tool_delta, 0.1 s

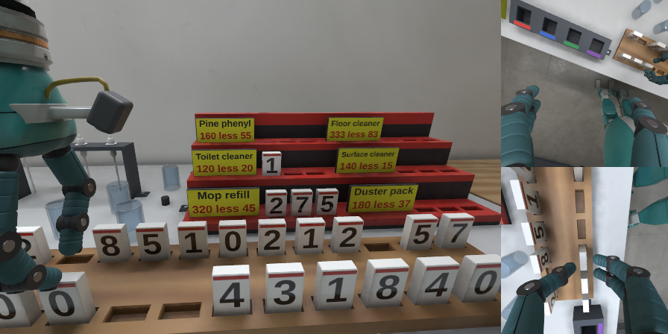R -168 129 157, 1 100 -4, 6 -4 -100, 24, tips 0 -21 145, 12 20 146, -12 21 147. L -390 -80 29, 0 100 0, 93 0 36, 126, tips 0 75 145, 12 -74 147, -12 -74 147. Base. Head -21 18. Camera 215, 0 31 95, 100 0 0

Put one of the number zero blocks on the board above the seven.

R500500505500500500500t500500500i500500500m500500500 L500500500 B500500500
